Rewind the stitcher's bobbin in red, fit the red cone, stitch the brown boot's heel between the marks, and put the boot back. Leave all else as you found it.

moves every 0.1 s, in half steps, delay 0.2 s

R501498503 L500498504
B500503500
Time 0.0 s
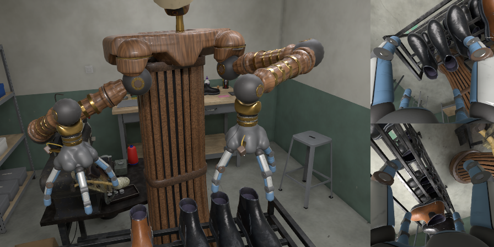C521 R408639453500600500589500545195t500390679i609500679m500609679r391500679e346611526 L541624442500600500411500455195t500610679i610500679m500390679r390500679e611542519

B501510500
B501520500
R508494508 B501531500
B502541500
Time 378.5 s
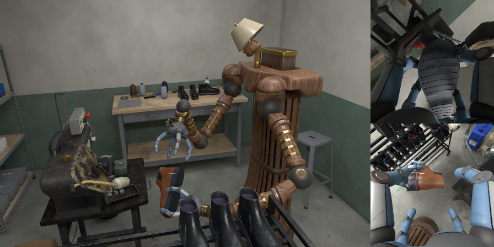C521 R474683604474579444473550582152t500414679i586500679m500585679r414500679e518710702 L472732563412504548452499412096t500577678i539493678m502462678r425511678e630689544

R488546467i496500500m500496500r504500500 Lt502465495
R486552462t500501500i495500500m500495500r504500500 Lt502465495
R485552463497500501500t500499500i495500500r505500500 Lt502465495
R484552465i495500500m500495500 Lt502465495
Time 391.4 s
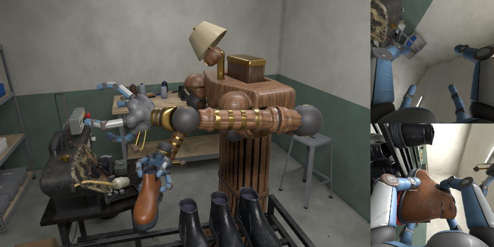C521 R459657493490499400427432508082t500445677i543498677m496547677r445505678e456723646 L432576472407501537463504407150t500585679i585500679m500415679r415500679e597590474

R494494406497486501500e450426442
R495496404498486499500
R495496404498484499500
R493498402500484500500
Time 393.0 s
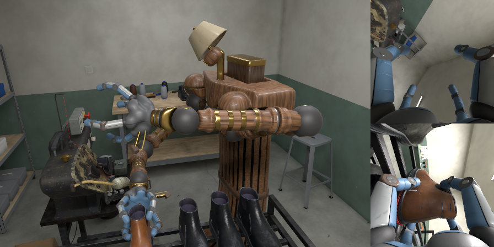C521 R455666441516500401427433488082t500445677i543498677m496547678r446505678e435679615 L432577472407501538463504407150t500585679i585500679m500415679r415500679e597590474

hold
hold
R501496503498500499500
hold
R502496505
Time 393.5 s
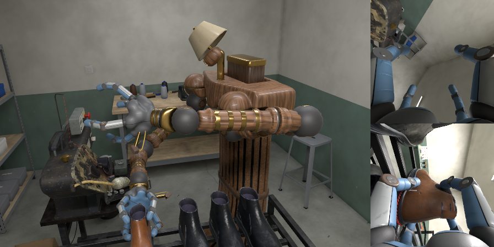C521 R456666441516499401427433488082t500445677i543498677m496547678r446505678e435679614 L431577472407501538463504407150t500585679i585500679m500415679r415500679e597590474

hold
hold
hold
R501496503
hold
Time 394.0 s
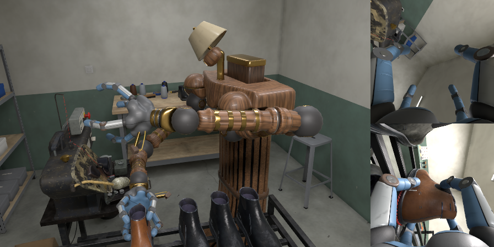C521 R456666441517499401427433488082t500445677i543498677m496547678r446505678e435679615 L431577472407501538463504407150t500585679i585500679m500415679r415500679e597590474

Rt499530488m524462481
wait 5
Rt499529489i465519483m521462481r534476486
R502496505500500500500t500514495i482509493m511481493r519493495
Rt500499500i499500500m500500501r500500501
Ri501500500m500501500r499500500
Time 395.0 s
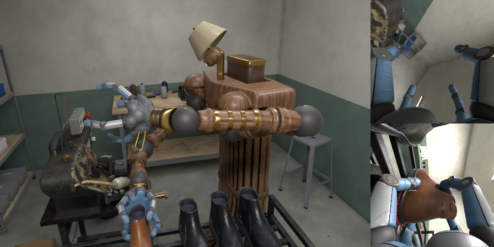C521 R455666441516499401427433488082t500445677i543498677m496547678r446505678e434678614 L431577472407501538463504407150t500585679i585500679m500415679r415500679e597590474

Rt500499500i501501500m500502500r498499500
Rt500499500i502502500r499498500
Rt500497500i503502500m501503500r498498500
Rt500490501i517504501m503515500r490496500
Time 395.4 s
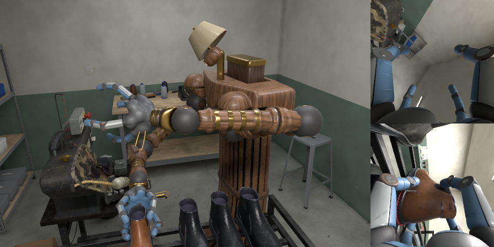C521 R455666441517500401427433488086t500443677i544495678m495549678r443507678e434678615 L431577472407501538463504407150t500585679i585500679m500415679r415500679e597590474

Rt500481501i529505500m503520500r483495500
Rt500481501i533505499m503523500r480495500
Ri520501500m502516500r487497500
R503498503t500497500i507500500r495499500
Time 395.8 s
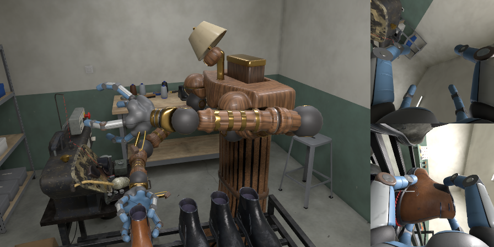C521 R455666441516500401427433488108t500433678i559499679m497561679r435503678e434678614 L431577472407501538463504407150t500585679i585500679m500415679r415500679e597590474

Rt500502500i499499501m501504500
R502500516502500501500
R499502534
R495502552
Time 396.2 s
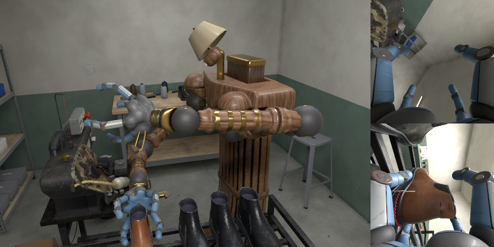C521 R455666441516500401427433488134t500422679i578500678m499576679r423500678e434678614 L431577472407501538463504407150t500585679i585500679m500415679r415500679e597590474

R495498563
R498494573
R501492581
R500490587
